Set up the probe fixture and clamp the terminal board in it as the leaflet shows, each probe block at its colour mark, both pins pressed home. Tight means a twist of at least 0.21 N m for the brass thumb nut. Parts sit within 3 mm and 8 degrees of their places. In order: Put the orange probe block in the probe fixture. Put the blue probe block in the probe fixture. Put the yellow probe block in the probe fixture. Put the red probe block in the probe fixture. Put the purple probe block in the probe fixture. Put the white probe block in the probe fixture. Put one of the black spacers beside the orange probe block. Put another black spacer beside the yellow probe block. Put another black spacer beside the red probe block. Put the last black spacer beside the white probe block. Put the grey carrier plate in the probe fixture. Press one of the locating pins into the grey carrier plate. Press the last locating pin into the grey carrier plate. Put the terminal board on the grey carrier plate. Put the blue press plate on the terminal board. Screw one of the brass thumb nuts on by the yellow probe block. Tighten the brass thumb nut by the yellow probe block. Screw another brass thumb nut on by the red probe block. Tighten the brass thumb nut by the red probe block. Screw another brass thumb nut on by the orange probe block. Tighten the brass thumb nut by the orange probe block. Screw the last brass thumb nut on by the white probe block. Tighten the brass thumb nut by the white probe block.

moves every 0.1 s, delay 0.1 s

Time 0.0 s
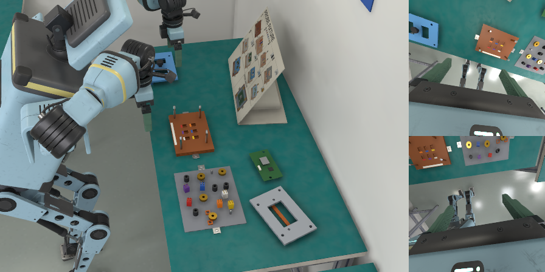C544 R455748531500600501528501404110e414701465 L472760622500600500528500404110e420719677

hold
B500499499
B501496496
B501492491
B502487486
B502483482
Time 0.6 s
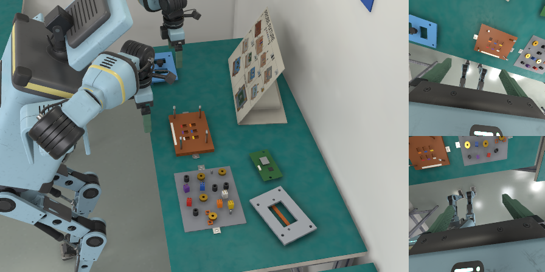C544 R455748529500600500526500404110e413701463 L474760620500600500527500404110e422719675

B503480479
B504477475
B504473471
B504470468
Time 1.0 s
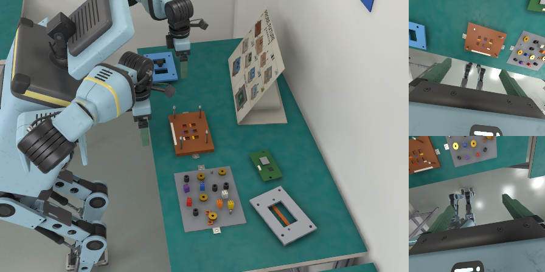C544 R455748514500600501520501402110e410701451 L479760604500600500521500402110e431719663

B504468466
B504466464
B504464462
B505463460
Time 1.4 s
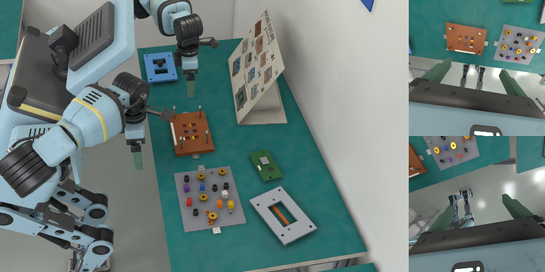C544 R453748492500600501510501401110e402701434 L487760578500600500510500401110e445719642

B505462459
B505461459
B505462459
B505462459
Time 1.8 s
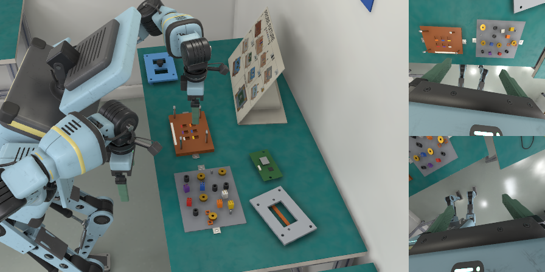C544 R449748465500600501498501400110e390701414 L493760547500600500498500400110e459719615

B504463460
B504465462
B504467464
B504469467
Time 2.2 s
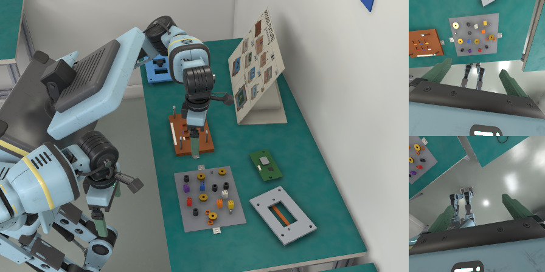C544 R440748439500600501486501401110e376701396 L494760515500600500486500401110e468719587

B504471469
B504474472
B504477476
B503481480
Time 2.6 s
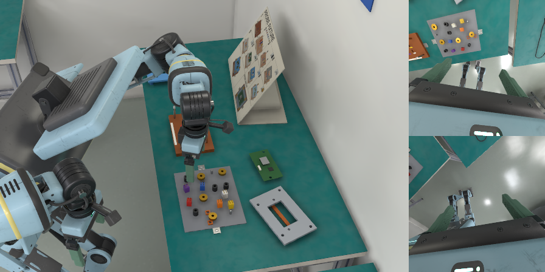C544 R432748420500600501476501403110e364701383 L492760491500600500477500403110e474719565

B502485484
B501489488
B501493492
hold
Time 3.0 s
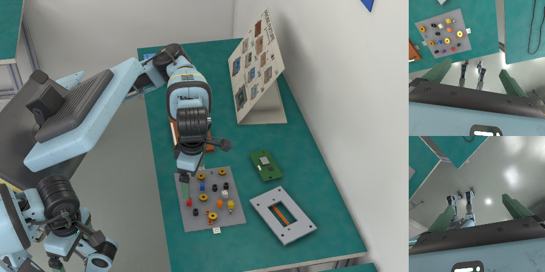C544 R427748410500600501472501404110e357701376 L491760478500600500472500404110e476719552

hold
hold
hold
hold
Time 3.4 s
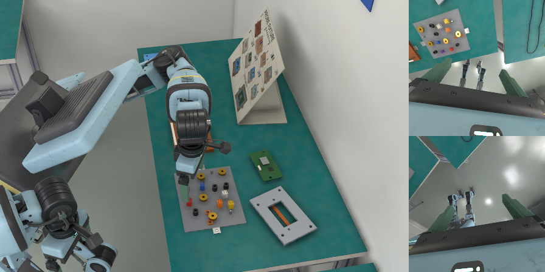C544 R426748409500600501471501404110e356701376 L491760477500600500471500404110e476719551

L502504503500499500460
L505509508500497500460
L509517516500494500460
L512525522500492500460
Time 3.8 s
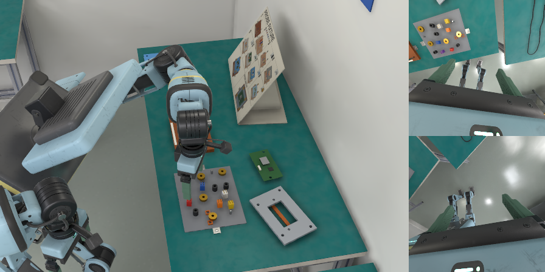C544 R426748409500600501471501404110e356701376 L491761478500600500473500404087e477720553

L516533528500490500460
L518536532500488500468e505516531
L519538534500488500500e503515531
L518538533500488500500
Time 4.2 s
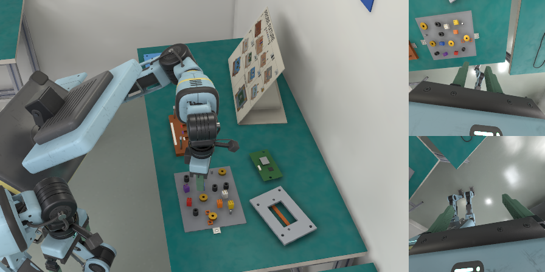C544 R426748409500600501471501404110e356701376 L498775489500600500488500401030e479726564

L518540532500488500500
L517541530500489500500
L515541526500490500500
L513540523500491500500e500516516
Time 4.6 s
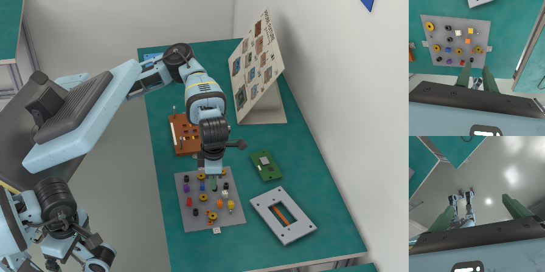C544 R426748409500600501471501404110e356701376 L506792503500600500505500400026e480735576

L511539518500493500500
L508537514500495500500
L505534509500497500500
L503529505
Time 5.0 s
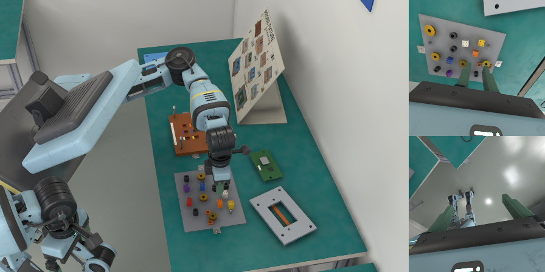C544 R426748409500600501471501404110e356701376 L511809512500600500516500401026e481742582

L501521502500499500500
L500512501
L500505500
hold
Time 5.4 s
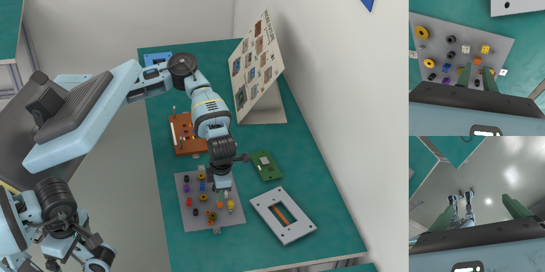C544 R426748409500600501471501404110e356701376 L511819513500600500518500402026e481747582

hold
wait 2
L501505500500502500500
L502510499500503500500
L502517499
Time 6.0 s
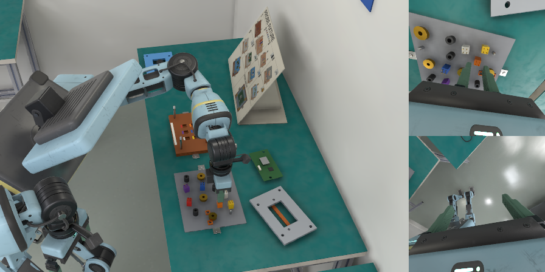C544 R426748409500600501471501404110e356701376 L511820513500600500517500401026e482748582

L501521499500501500500e502505496
L500518500e501504498
L500511500
hold
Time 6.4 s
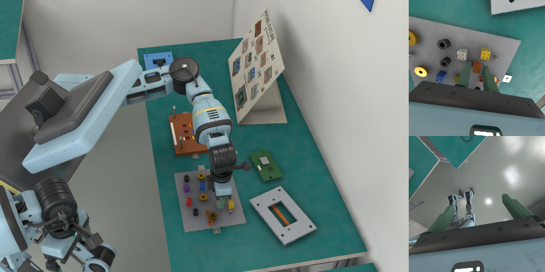C544 R426748409500600501471501404110e356701376 L512827513500600500515500401026e482750581

L499502500
hold
L500500500500500500474
hold
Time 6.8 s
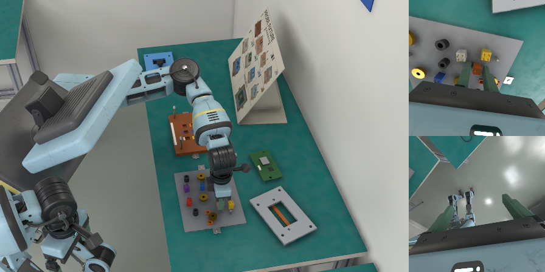C544 R426748409500600501471501404110e356701376 L512829513500600500515500401026e483751581

hold
hold
L500497500
L500491501
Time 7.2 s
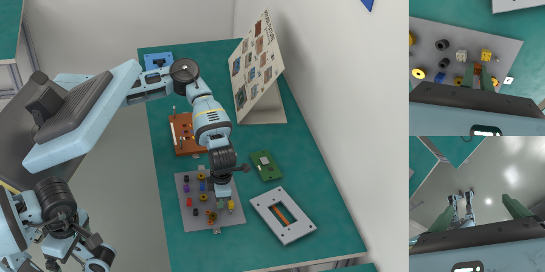C544 R426748409500600501471501404110e356701376 L512829513500600500515500401015e483751581

L498482507
L496473516
L494471527
L491475538
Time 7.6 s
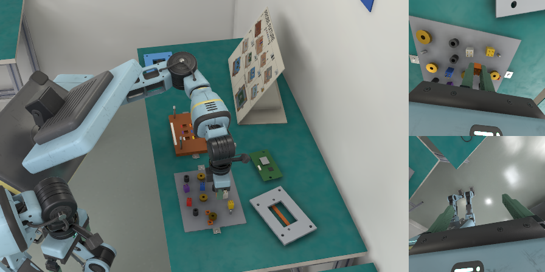C544 R426748409500600501471501404110e356701376 L511820518500600500515500401015e481748585

L490480546501499500500e477493542
L489484551e472496545
L487489553e469501544
L487492554e465508545
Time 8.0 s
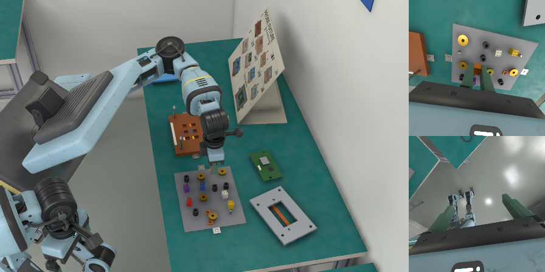C544 R426748409500600501471501404110e356701376 L506811538501600500516500401015e471745602

L488493554500499500500e463511541
L488494555e461512537
L487495555
L487495555
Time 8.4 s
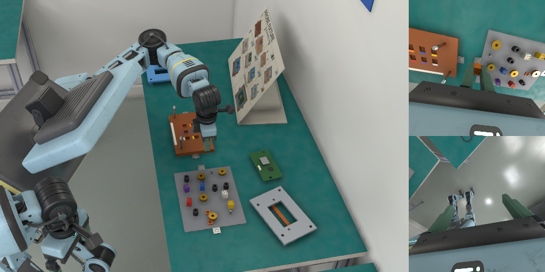C544 R426748409500600501471501404110e356701376 L500809562501600500517500401015e454750621

L488495555501499500500
L488497555
L488501554
L489506552
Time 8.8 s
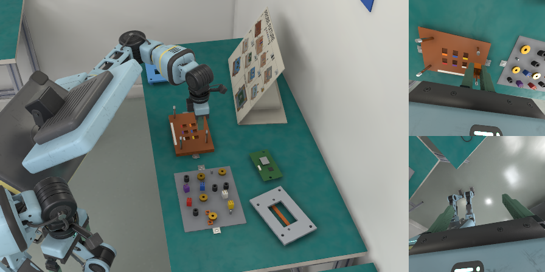C544 R426748409500600501471501404110e356701376 L494807585501600500517500402015e436758632

L490514547501499500500
L491521539e474517505
L494526528
L497528517500500500500
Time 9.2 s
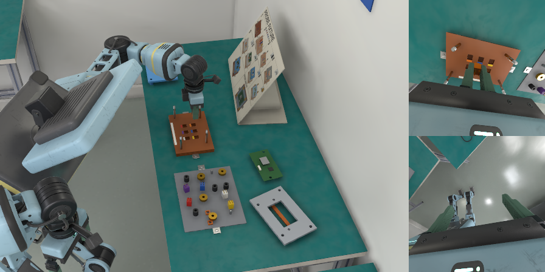C544 R426748409500600501471501404110e356701376 L490814604500600500518500402015e421766637

L498526508
L500517503
L500509500
L500504500
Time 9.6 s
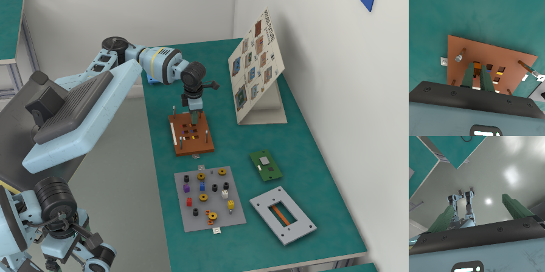C544 R426748409500600501471501404110e356701376 L489823608500600500518500402015e418768637

hold
hold
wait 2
L499502500
L498504501
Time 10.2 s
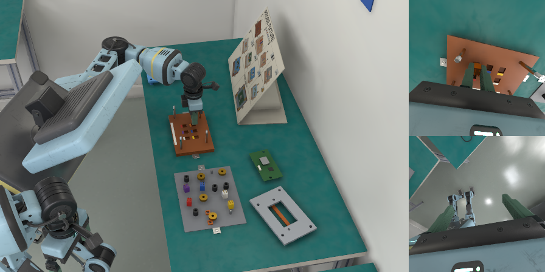C544 R426748409500600501471501404110e356701376 L489824608500600500518500402015e418768637

L499505501500499500500
L500506500
L500506500
L500505500
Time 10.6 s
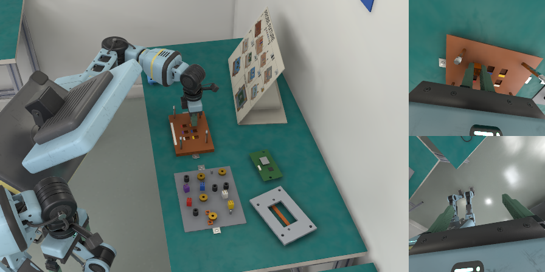C544 R426748409500600501471501404110e356701376 L489826608500600501519500402015e417768637

L500504500
hold
hold
L500501500500500500510
L500501500500500500508
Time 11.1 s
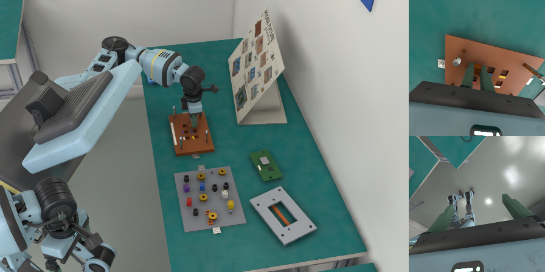C544 R426748409500600501471501404110e356701376 L489827608500600501519501402015e417768637

hold
hold
L500497500
L500492500
L500484499
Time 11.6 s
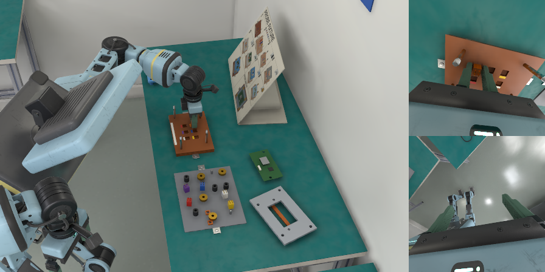C544 R426748409500600501471501404110e356701376 L489827608500600501519501402023e417768637

L500475497e503501499
L501471489500501500500e506500499
L503473478500502500500e513496498
L504480466500503500503
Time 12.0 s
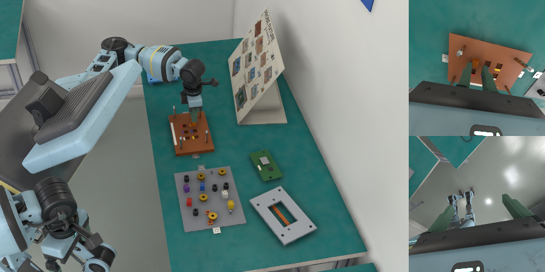C544 R426748409500600501471501404110e356701376 L489818606500600500519500402023e418768637

L505486457500503500500
L505492452500503501500
L505495450500503501500
L505498449500504500500
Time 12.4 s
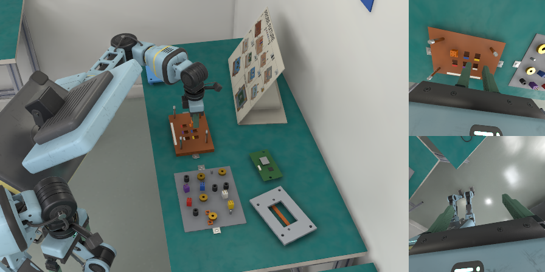C544 R426748409500600500471501404110e356701376 L491811588500600501514501401026e429762635

L505500448499504500500
L506502448499504500500e538480478
L506502449499504500500e538479475
L506502449500504500500
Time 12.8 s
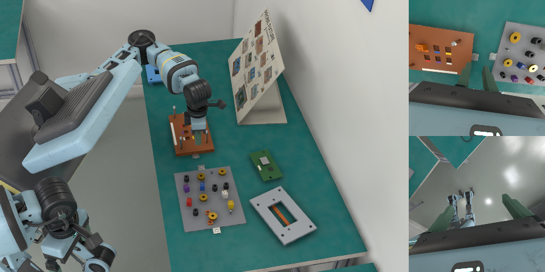C544 R426748409500600500471501404110e356701376 L494811566500600501509501400026e446754627

L505504449500503500500
L505506451499503500500
L505507456499503500500
L504509464499503500500e524493469
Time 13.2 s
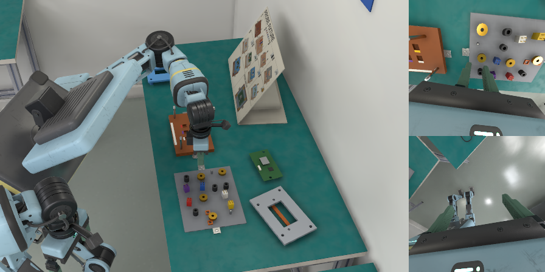C544 R426748409500600500471501404110e356701376 L496813544500600501504501400026e463747612

L503513472
L502513483499501499500
L501511493
L500507499500501500500
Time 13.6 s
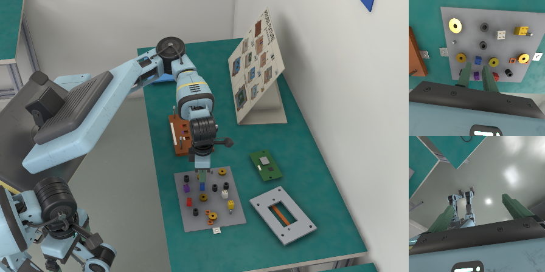C544 R426748409500600501471501404110e356701376 L498817531500600501501501400026e471746602

hold
hold
hold
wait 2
L501505500
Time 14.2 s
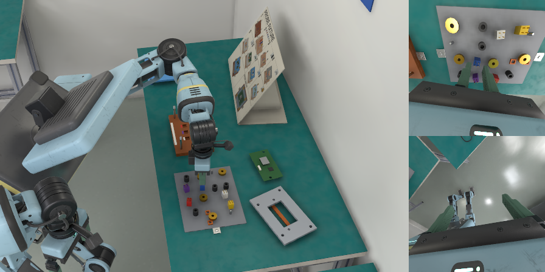C544 R426748409500600501471501404110e356701376 L498819531500600501500501400026e472747601

L501511500
L500518500
L500521500
L500517500
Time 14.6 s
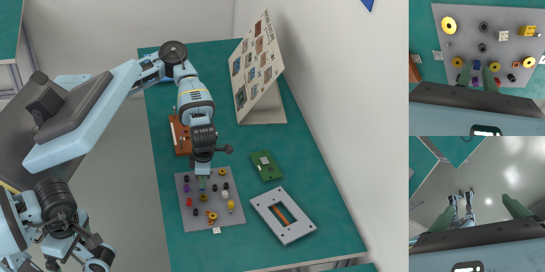C544 R426748409500600501471501404110e356701376 L498825531500600501500501400026e472749601

L500510500
L500505500
hold
hold
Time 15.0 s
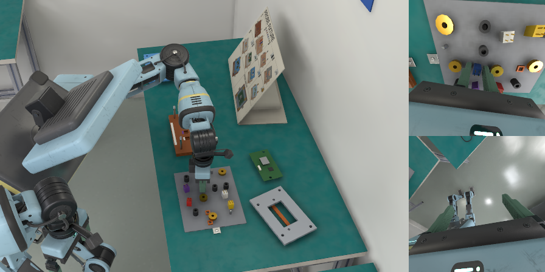C544 R426748409500600501471501404110e356701376 L498829531500600501500501400026e473751600

L500499500500500500474
hold
hold
hold
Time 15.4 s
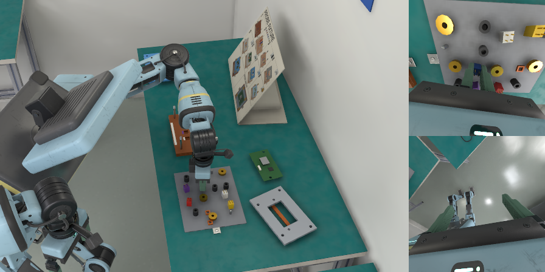C544 R426748409500600501471501404110e356701376 L498829531500600501500501400015e473751600

hold
L500495501
L499488505
L498482516500499500500
L497480528500498500500e480494526
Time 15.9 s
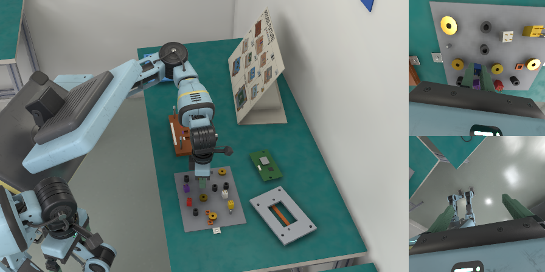C544 R426748409500600501471501404110e356701376 L498825533500600501500501400015e472750602

L496482539500497500500e473496532
L495486547500496500500
L495491552500495500500
L495493553501495500500
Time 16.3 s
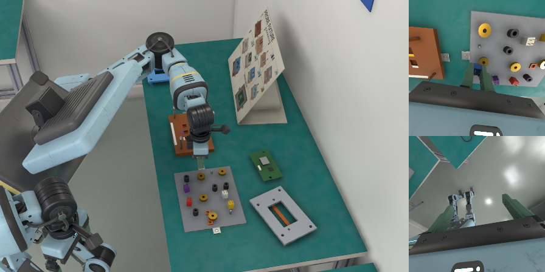C544 R426748409500600501471501404110e356702376 L496818551501600500505500400015e461750615

L495495554501496501500
L495497554501496500500
L495499555501496500500
L495500554501496500500
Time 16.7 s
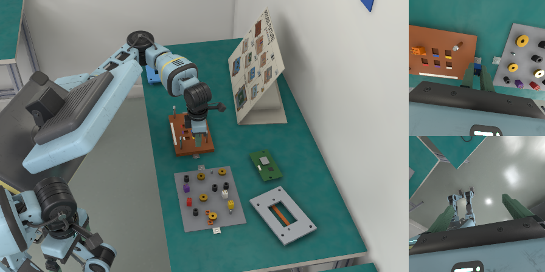C544 R426748409500600501471501404110e356701376 L493816574501600500512500401015e442757629

L495504550500496500500
L496508544500496500500
L497513534501497500500
L498516524501498500500e485509503
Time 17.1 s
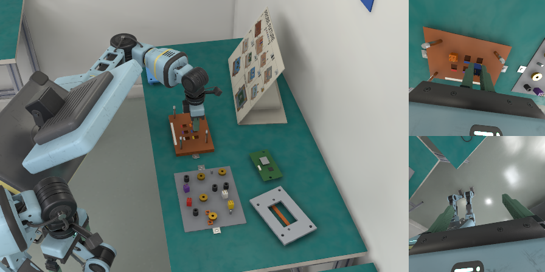C544 R426748409500600501471501404110e356701376 L491819595500600500517500402015e426763635

L499515512
L500510504
L499506501
L500502500
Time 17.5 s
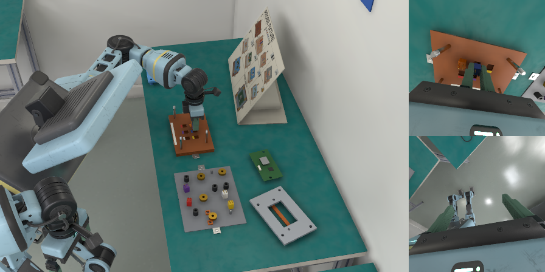C544 R426748409500600501471501404110e356701376 L490824600500600501518501402015e422766636

hold
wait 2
L500501500
L501503500
L501504500
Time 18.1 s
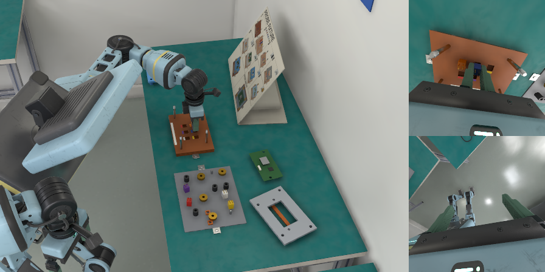C544 R426748409500600501471501404110e356701376 L490825600500600501519501402015e422766636

L500505499
L500506499
L500505500
L500503500
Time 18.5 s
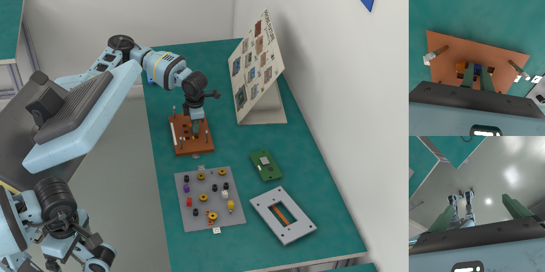C544 R426748409500600501471501404110e356701376 L490827600500600501519501402015e423766636

hold
hold
L500501500500500500510
L500501500500500500508
hold
